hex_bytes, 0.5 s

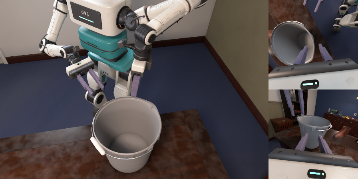R -171 737 671, 60 28 -75, -78 0 -63, 48. L 9 680 625, -13 99 -11, 19 13 97, 52. Camera 993, 0 74 68, 100 -1 0

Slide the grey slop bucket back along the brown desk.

8028007F9800800800A0880080F8E0800800800982
